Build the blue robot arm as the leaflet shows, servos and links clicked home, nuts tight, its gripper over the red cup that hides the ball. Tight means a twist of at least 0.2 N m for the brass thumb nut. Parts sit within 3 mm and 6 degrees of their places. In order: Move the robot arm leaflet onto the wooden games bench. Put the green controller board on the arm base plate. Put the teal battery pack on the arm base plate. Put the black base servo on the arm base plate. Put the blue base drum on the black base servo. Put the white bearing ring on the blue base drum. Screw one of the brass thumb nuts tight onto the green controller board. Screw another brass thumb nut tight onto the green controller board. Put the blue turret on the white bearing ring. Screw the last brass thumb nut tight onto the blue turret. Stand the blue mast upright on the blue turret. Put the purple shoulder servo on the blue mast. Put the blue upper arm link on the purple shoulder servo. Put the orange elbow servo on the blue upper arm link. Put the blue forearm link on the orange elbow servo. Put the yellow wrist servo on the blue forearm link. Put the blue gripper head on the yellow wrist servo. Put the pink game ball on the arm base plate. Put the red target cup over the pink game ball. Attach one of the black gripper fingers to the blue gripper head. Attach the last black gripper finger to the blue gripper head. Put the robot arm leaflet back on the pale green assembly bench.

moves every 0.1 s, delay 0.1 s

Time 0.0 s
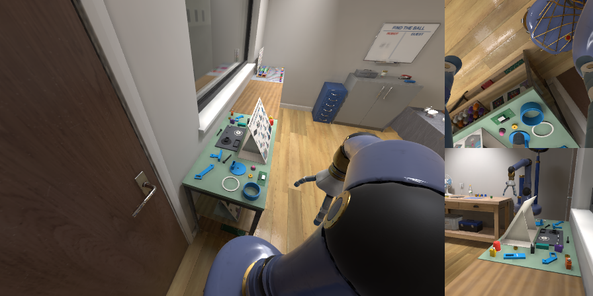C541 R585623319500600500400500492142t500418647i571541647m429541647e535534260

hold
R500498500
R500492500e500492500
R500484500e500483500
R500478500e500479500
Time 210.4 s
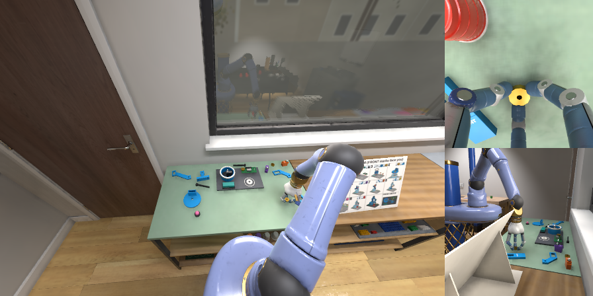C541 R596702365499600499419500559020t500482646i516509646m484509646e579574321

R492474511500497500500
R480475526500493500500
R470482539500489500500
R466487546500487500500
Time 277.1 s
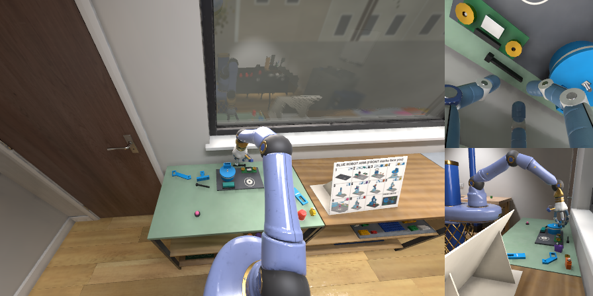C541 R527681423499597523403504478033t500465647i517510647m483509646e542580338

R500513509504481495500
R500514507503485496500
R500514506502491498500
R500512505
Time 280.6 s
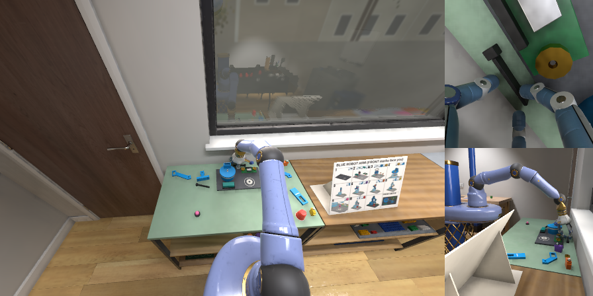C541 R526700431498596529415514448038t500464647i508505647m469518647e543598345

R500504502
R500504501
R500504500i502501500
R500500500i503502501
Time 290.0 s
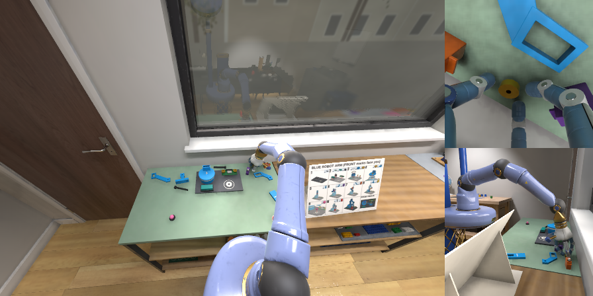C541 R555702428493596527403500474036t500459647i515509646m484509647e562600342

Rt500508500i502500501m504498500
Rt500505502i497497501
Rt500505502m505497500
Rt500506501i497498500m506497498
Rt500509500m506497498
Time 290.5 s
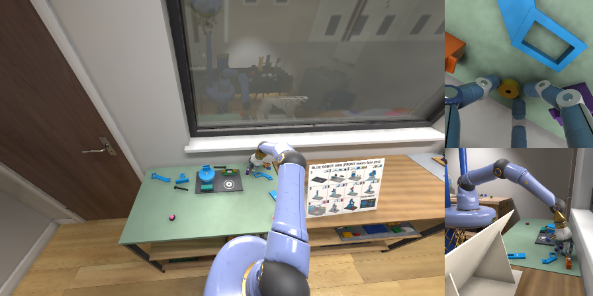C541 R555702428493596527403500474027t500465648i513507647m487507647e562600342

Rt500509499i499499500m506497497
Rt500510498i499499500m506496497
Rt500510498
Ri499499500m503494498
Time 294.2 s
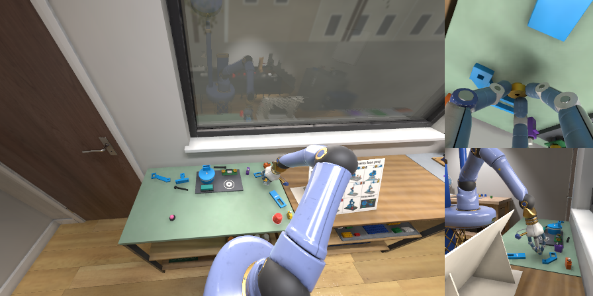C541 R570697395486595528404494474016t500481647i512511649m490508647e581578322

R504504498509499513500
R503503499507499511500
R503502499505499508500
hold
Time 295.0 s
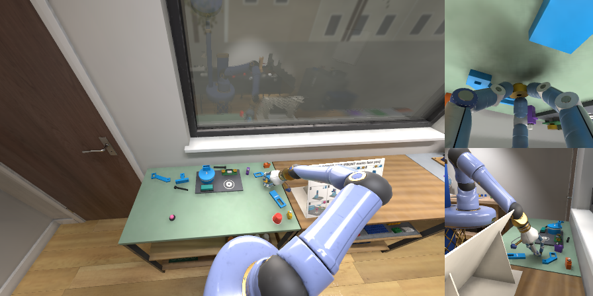C541 R571699395466586540407477471016t500483646i513512649m490509647e600591310

R500502500
R500504500
R500504500
R500504500
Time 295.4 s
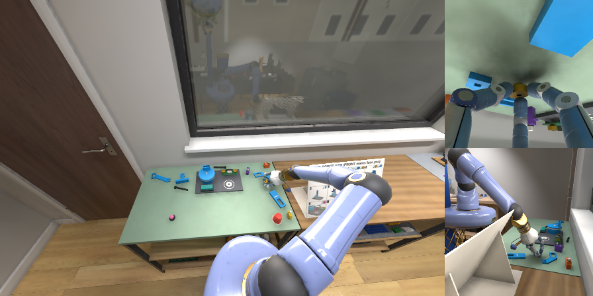C541 R571700395466585540407477471016t500483646i513512649m490509647e600592310

R500504500
R500503500
R499503499
R499503499
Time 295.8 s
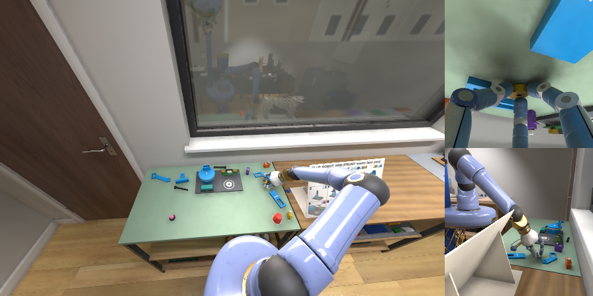C541 R571702395466585540407477471016t500483646i513512649m490509647e601593311

R500500500t500499501
Ri498493498
Rt500499501
Rt500502500i497495498
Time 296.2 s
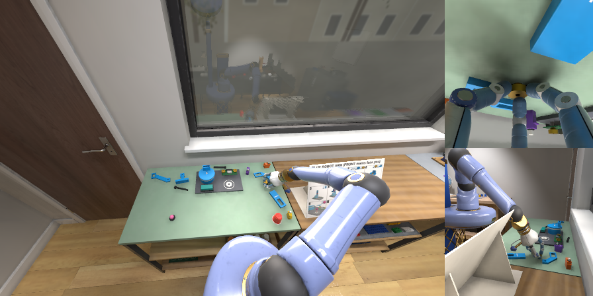C541 R571702395466585540407477471016t500481647i513511649m490507647e601593311

Rt500505498m504495497
Rt500507497i496496498
Rt500500499i505499500m496502500
Rt500496499i507497500
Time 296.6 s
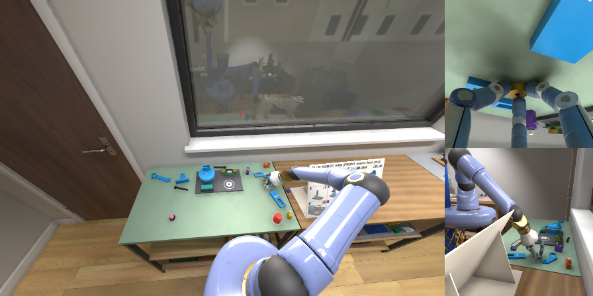C541 R571702395467585540407477471016t500481647i513511649m490507647e601593311

R499500499t500496499
Rt500495498i507496499m496502500
Rt500494499i507497499m498501500
Rt500491501
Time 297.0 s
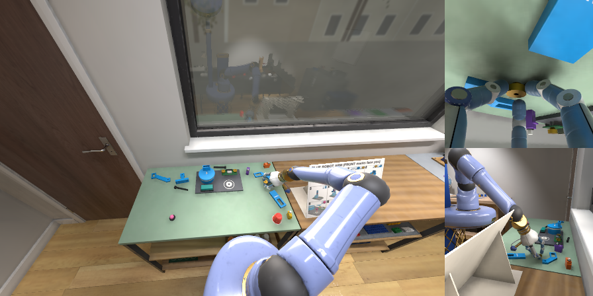C541 R571702395466585540407477471023t500476646i516508647m486509647e601593311

Rt500489502i505501499
Rt500487502i503503500
Rt500485503i499506501
Rt500485502i497503501
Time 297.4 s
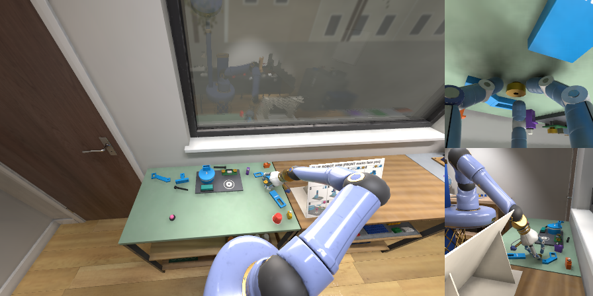C541 R571701395466585540407477470031t500469646i521508646m485509647e601593311

R501502501t500485502i497500500
Rt500485502i498498500
Rt500485502
Rt500500501i505503500m493504500
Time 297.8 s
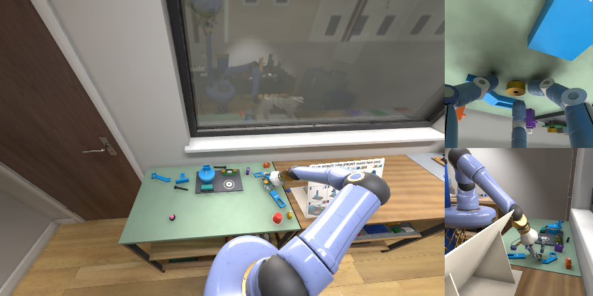C541 R571701395467585540407478470034t500463646i518510647m485509647e601592311

R501494501498501499500t500508500i505503500
R500483501495502498500t500506500i503502500m495503500
R498477501488504494500t500502499i497498498m502498498
R498479502481507489500t500503498i492495496m508495496
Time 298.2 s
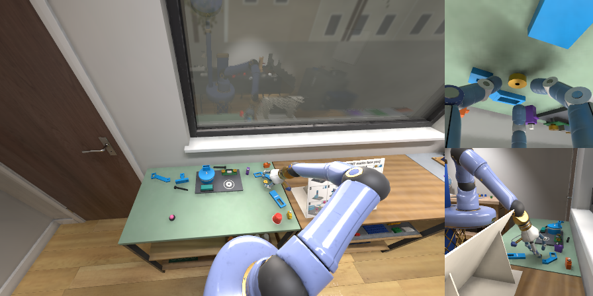C541 R571697394470588536406479474038t500468647i521512647m479513647e598588312

R498481505479508486500t500504500i502501500m498501500
R498482505479508486500t500503501
R498485504482508487500t500503501
R498489504485507488500t500500499i500500501m500500501
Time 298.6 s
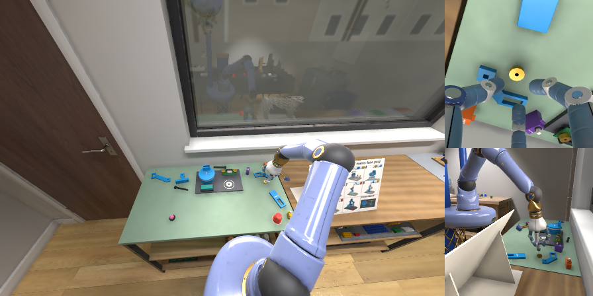C541 R571689395490599511401492490036t500471647i521512646m479512646e577576324

R499499503491504492500t500503498i494497498m506497498
R500509502t500501500i500501500m500501500
R501510500t500503500i497499499m502499499
Rt500506499i495497498m505497498
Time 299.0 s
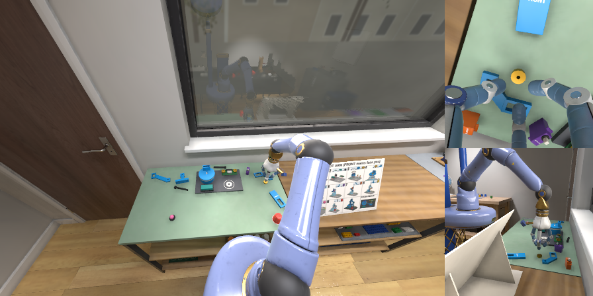C541 R571690396500600500400500495032t500473646i519511645m481512645e568578330

Rt500500501i503501501m497501501
hold
hold
hold
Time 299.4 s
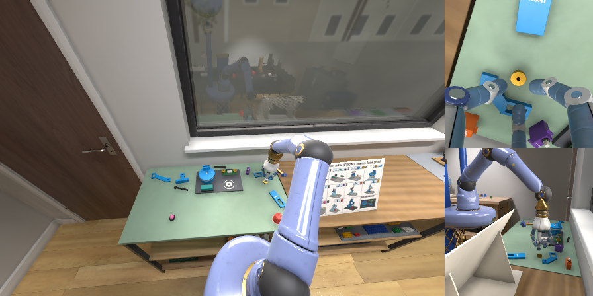C541 R571690396500600500400500495033t500475646i521512646m479512646e568579331

hold
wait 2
R499511500
R499521501
R500524501
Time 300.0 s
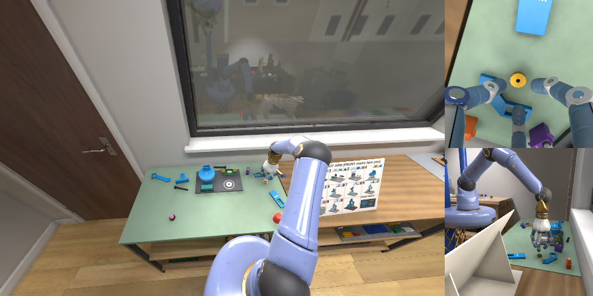C541 R571693396500600500400500495035t500474647i522513646m478513646e568580331

R501521501
R500517500
R500512499
R500506500
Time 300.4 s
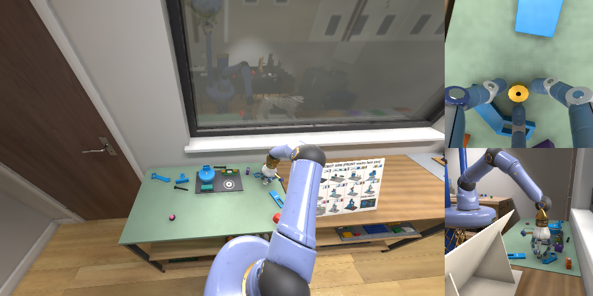C541 R571702396500600500400500495035t500474647i522513646m478513646e568586334

hold
hold
Rt500503500i498499500m502499500
Rt500508500i493496500m507496500
Ri494497500m506497500
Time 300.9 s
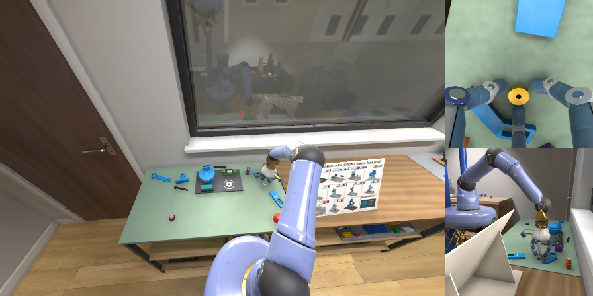C541 R571703396500600500400500495033t500476647i521512646m479512646e568587335

Rt500504498i495497498m505497498
Rt500507497i491495496m509495496
Rt500509497i489494495m511494495
Rt500508497
Rm509495496
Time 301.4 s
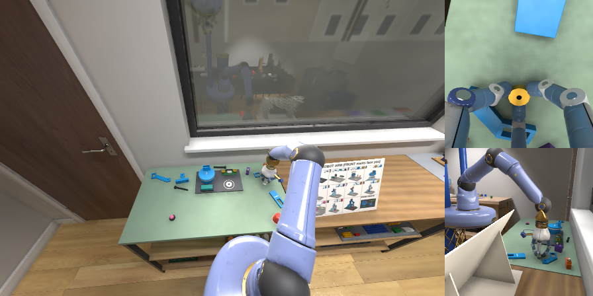C541 R571703396500600500400500495020t500482646i516509646m484509646e568587335

Ri490494495
hold
hold
R499486500
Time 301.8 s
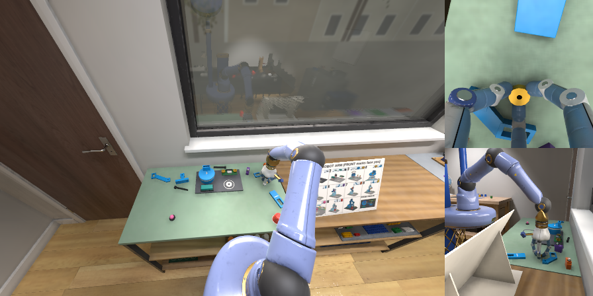C541 R571703396500600500400500495020t500482646i516509646m484509646e568587335

R494474500500499500500
R476471501500497500500
R458475503499494500500
R446480504499492500500
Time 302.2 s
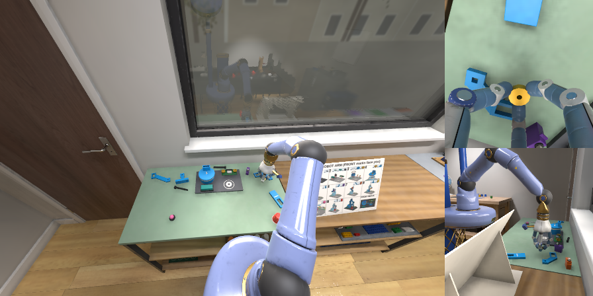C541 R564693397500600501400500492020t500482646i516509646m484509646e565581333

R440484504500490500500
R438487503500489500500
R438487504500489500500
R439487504500488500500
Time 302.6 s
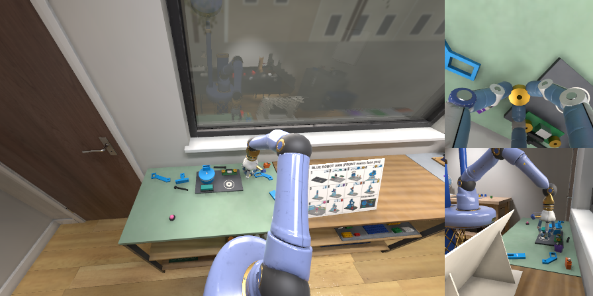C541 R538686398500600500403500477020t500482646i516509646m484509646e553576334

R438488504500488500500
R438488504500488501500
R438488504500488501500
R440488504500489500500
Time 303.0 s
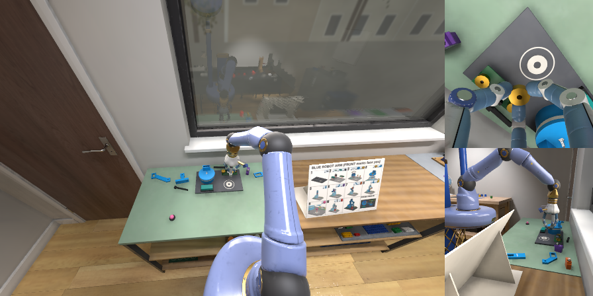C541 R511681400500600500409500460020t500482646i516509646m484509646e540575336

R441488504500490500500
R447491503500492500500
R454493503501494500500
R461497502501495501500
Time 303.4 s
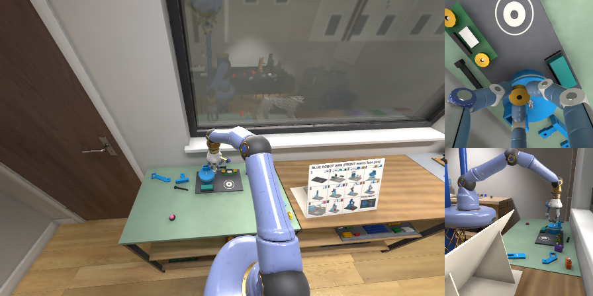C541 R486676402501600500415501447020t500482646i516509646m484509646e526580338

R469502502500496501500
R482509502
R494513501
R499508500
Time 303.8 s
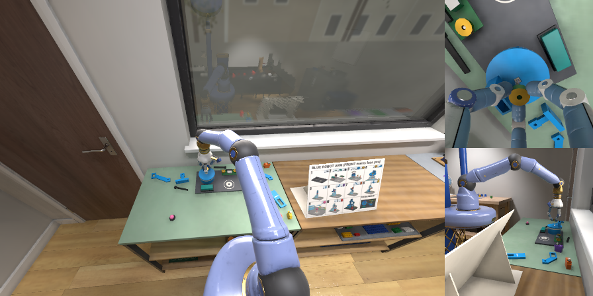C541 R475679402500600500418500443020t500482646i516509646m484509646e518586339

hold
hold
hold
R500504501
R500508503500500499500
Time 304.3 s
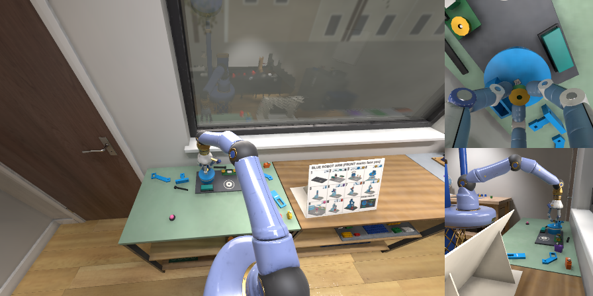C541 R475680402500600500417500444020t500482646i516509646m484509646e517587340

R500506503
hold
hold
hold
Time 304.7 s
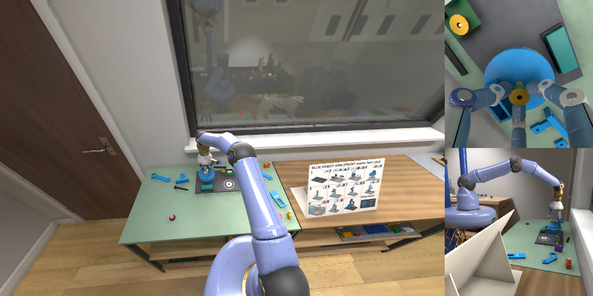C541 R475682403501600500417501444020t500483646i516509646m485509646e516589340

R500502500499500500500
R500504500498500501500
R500505501
R500505501
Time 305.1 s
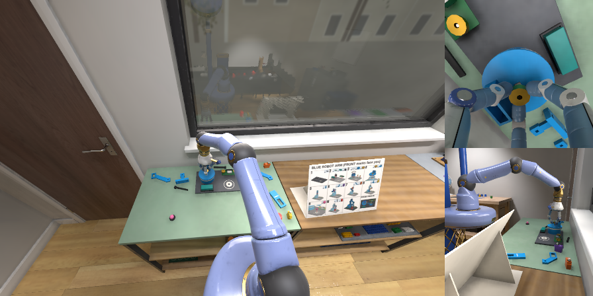C541 R475683403500600499417499444020t500483645i516509646m485509646e516591341

R500499500t500506498i489493495m509495496
hold
hold
hold
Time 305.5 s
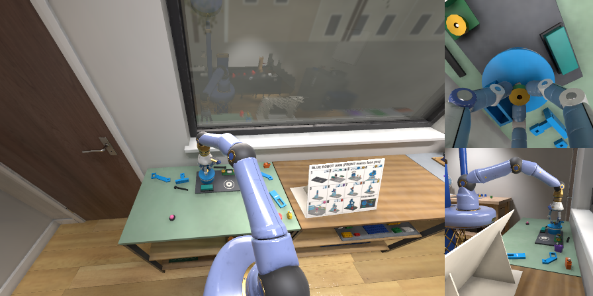C541 R475683403500600499417499444020t500482646i516509646m485509646e516591341

hold
hold
R500499500500500499500
R500498500501500499500
hold
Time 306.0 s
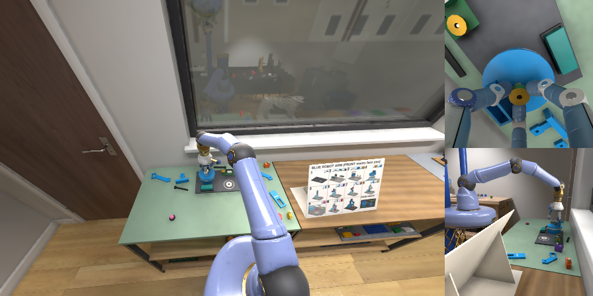C541 R475683403501600499417500444020t500482646i516509646m485509646e516591341

hold
hold
hold
R500501500
R500503500
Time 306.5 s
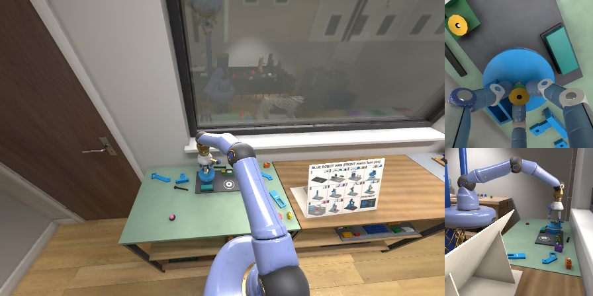C541 R475683403501600500417501444020t500482646i516509646m485509646e516590341

R500504500
R500504500
R500499500
hold
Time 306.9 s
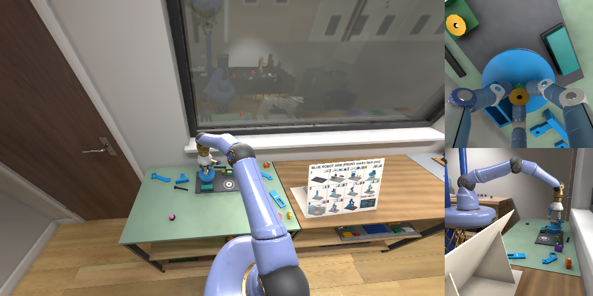C541 R475684403501600500417501444020t500482646i516509646m485509646e516591341

hold
hold
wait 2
R500498500499500500500
R500497500
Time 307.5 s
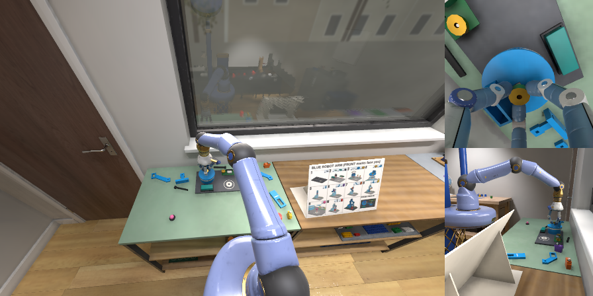C541 R475683403501600499417501444020t500482646i516509646m485509646e516590341

R500497500
hold
hold
R500500500t501507497i489494494m508495496
hold
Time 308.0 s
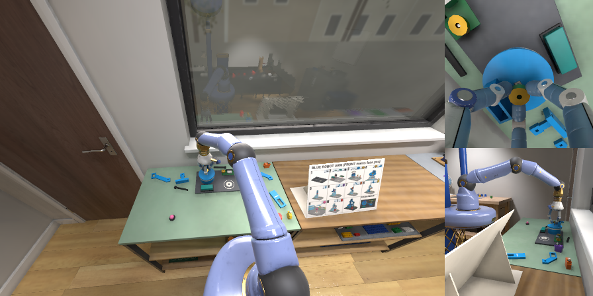C541 R475682403501600499417500444020t500482646i516509646m485509646e516590341

R500502500
R500503500
R500504500
R500504500
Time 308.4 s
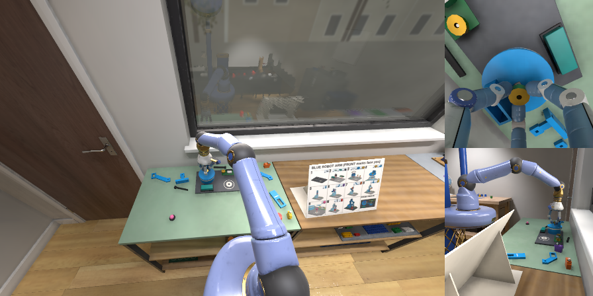C541 R474683403501600499417500444020t500482646i516509646m484509646e516591341

R500499500
hold
hold
hold
